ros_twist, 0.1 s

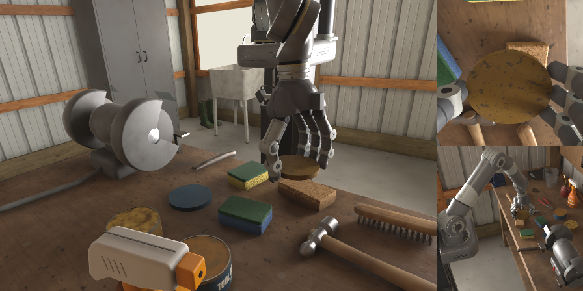R 523 342 972, 1 7 -100, -97 26 1, 95, tips 0 -61 176, 30 51 178, 0 57 178, -30 50 178. Camera 1025 580 1235, -69 -62 -37, -65 76 -6

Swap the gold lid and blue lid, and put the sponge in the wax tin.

twist: {linear: {x: -0.064, y: 0.036, z: -0.059}, angular: {x: 0.03, y: 0.02, z: 0.14}}
gripper: {position: 0.081}
thumb: {thumb_x: 0.000, thumb_y: 0.000, thumb_z: 0.000}
index: {index_x: 0.000, index_y: 0.000, index_z: 0.000}
middle: {middle_x: 0.000, middle_y: 0.000, middle_z: 0.000}
ring: {ring_x: 0.000, ring_y: 0.000, ring_z: 0.000}
